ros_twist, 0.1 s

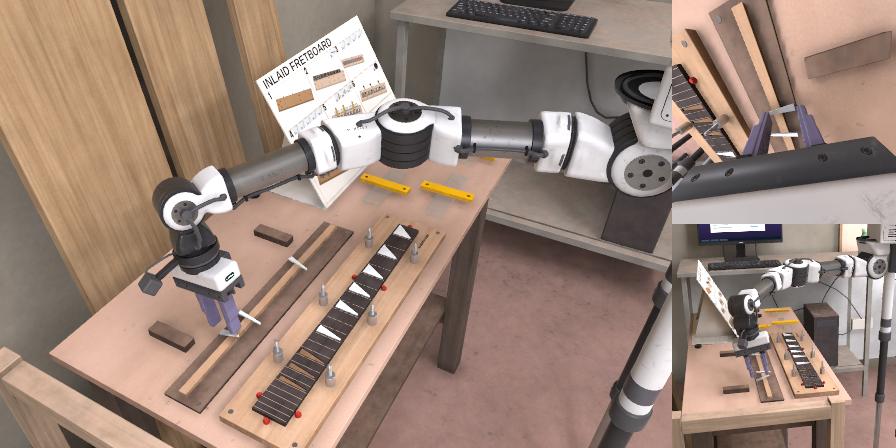R 711 463 39, -21 0 -98, 98 2 -21, 36. Base. Camera 175 887 753, 46 -64 -62, -82 -57 -2

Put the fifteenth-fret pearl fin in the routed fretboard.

twist: {linear: {x: 0.000, y: 0.000, z: -0.006}, angular: {x: 0.00, y: 0.00, z: 0.04}}
gripper: {position: 0.034}
cmd_vel: {linear: {x: 0.000, y: 0.000}, angular: {z: 0.00}}
